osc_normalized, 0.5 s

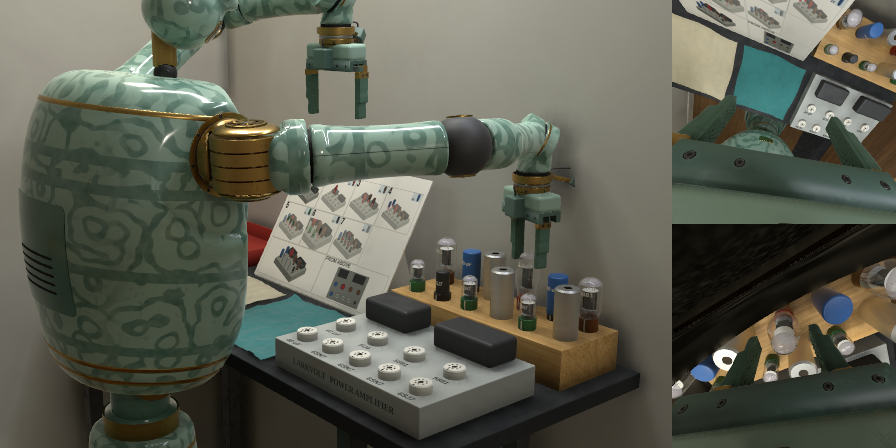R 625 -286 168, 1 0 -100, -25 -97 0, 59. L 443 34 414, 0 0 -100, 14 -99 0, 110. Base. Camera -636 -1342 624, 60 76 -24, 79 -62 0

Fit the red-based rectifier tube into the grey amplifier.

[0.002, 0.001, -0.222, 0.000, 0.000, 0.000, -0.07, 0.000, 0.000, 0.000, 0.000, 0.000, 0.000, -1.00, 0.000, 0.000, 0.000]
